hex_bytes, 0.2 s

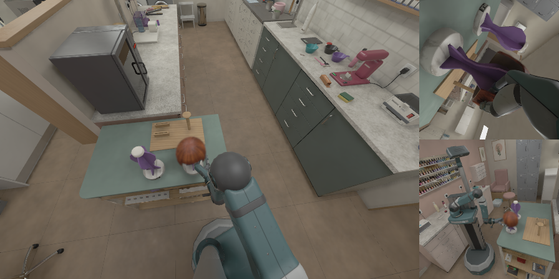R -30 723 347, 19 21 96, -96 -16 22, 0, tips 17 38 124, 21 53 125, 5 53 124. Base. Head 63 57. Camera 891, 0 84 54, 100 0 0

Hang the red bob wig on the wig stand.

7FF8037F584885C6CFFFF800800800800800800800800800800800800800800
